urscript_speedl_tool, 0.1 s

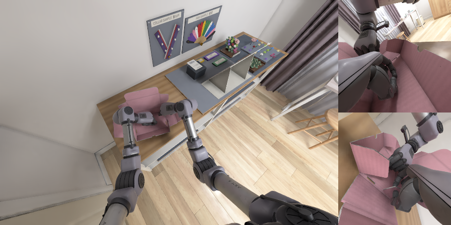R -36 678 375, -24 90 37, -97 -18 -19, 0, tips 14 40 107, 21 52 110, 5 45 63, -12 43 56, -28 40 51. L -116 709 305, 21 98 7, -94 22 -27, 0, tips 15 -41 106, 21 -51 109, 5 -44 68, -12 -41 60, -27 -39 55. Base. Camera 1490, 0 87 49, 100 0 0

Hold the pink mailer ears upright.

speedl(in_tool([0.000, 0.000, 0.000, 0.00, 0.00, 0.00]), a=5) # right
rq_move(254) # right
set_thumb([0.000, 0.000, 0.000]) # right
set_index([0.000, 0.000, 0.000]) # right
set_middle([0.000, 0.000, 0.000]) # right
set_ring([0.000, 0.000, 0.000]) # right
set_little([0.000, 0.000, 0.000]) # right
speedl(in_tool([-0.006, -0.010, -0.069, 0.00, 0.00, 0.00]), a=5) # left
rq_move(255) # left
set_thumb([-0.001, -0.010, -0.006]) # left
set_index([0.000, 0.000, 0.000]) # left
set_middle([0.000, 0.000, 0.000]) # left
set_ring([0.000, 0.000, 0.000]) # left
set_little([0.000, 0.000, 0.000]) # left
set_base([0.000, 0.000, 0.00])
